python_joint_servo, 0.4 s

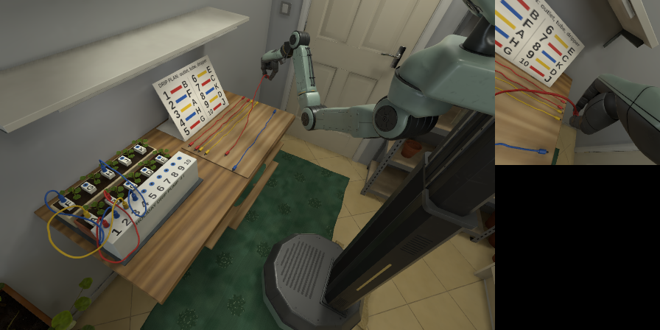R joints 44 49 86 14 -95 -30, 644 -466 1045, 4 -20 -98, 98 -18 7, 0, tips 20 43 148, 21 70 150, 8 54 76, -13 52 68. Torso joints 570. Base. Camera 220 675 1613, 27 -64 -72, -88 -47 9
arm.servo_j([0.768, 0.860, 1.504, 0.242, -1.654, -0.531])
arm.gripper.move(0.000)
arm.move_thumb(0.020, 0.043, 0.148)
arm.move_index(0.021, 0.070, 0.150)
arm.move_middle(0.008, 0.054, 0.076)
arm.move_ring(-0.013, 0.052, 0.068)
torso.move(0.570)
base.move(0.000, 0.000, 0.000)

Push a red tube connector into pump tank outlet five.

arm.servo_j([0.750, 0.944, 1.595, 0.364, -1.889, -0.270])
arm.move_thumb(0.021, 0.055, 0.145)
arm.move_index(0.023, 0.058, 0.146)
arm.move_ring(-0.013, 0.051, 0.068)
